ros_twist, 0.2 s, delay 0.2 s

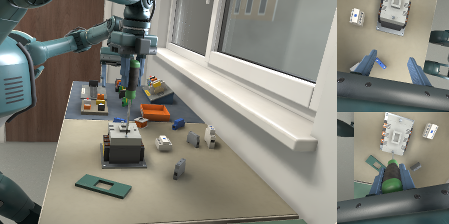R 421 -93 240, 0 1 -100, 85 53 0, 29. L 385 144 175, 3 -46 -89, -100 -8 1, 68. Base. Camera 377 -850 402, 19 94 -29, 98 -16 12

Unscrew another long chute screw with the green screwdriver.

right_twist: {linear: {x: 0.000, y: 0.000, z: 0.000}, angular: {x: 0.00, y: 0.00, z: 0.00}}
right_gripper: {position: 0.000}
left_twist: {linear: {x: 0.000, y: 0.000, z: 0.000}, angular: {x: 0.00, y: 0.00, z: 0.00}}
left_gripper: {position: 0.068}
cmd_vel: {linear: {x: 0.000, y: 0.000}, angular: {z: 0.00}}
